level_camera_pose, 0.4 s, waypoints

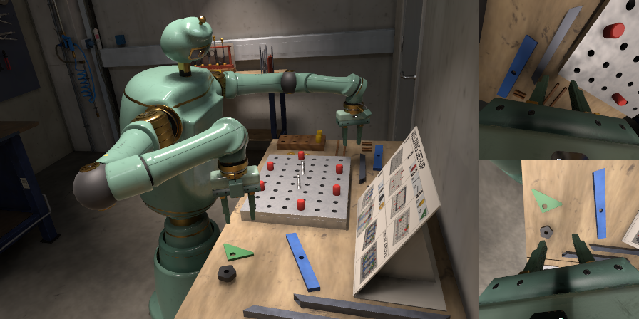R -51 505 761, 1 100 0, 100 -1 8, 50. L 363 568 1287, -1 100 1, -100 -1 -6, 40. Base. Camera 674, -4 42 91, 99 10 0
R487626440501600500600499508050 L591642572499600501400499494040 B500500500

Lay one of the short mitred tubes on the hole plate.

L607646569501600501404500529040
